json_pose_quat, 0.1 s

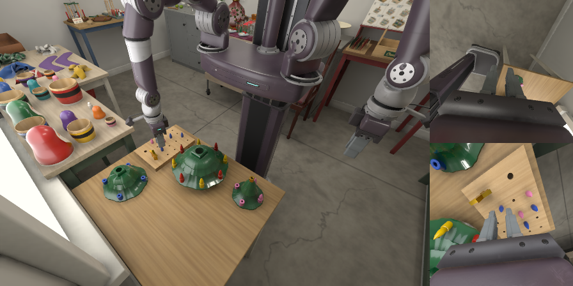R 397 -190 853, 0 0 -100, -33 -94 0, 22. L 171 416 1051, 0 -1 -100, 99 11 0, 22. Base. Camera 695 363 1429, -55 -46 -70, -65 76 1
{"right": {"position": [0.397, -0.190, 0.853], "rotation": [0.000, 0.986, -0.169, 0.001], "gripper": 0.022}, "left": {"position": [0.171, 0.416, 1.051], "rotation": [0.002, 0.668, 0.744, -0.005], "gripper": 0.022}, "base": [0.000, 0.000, 0.000]}

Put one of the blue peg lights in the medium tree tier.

{"right": {"position": [0.397, -0.190, 0.844]}}
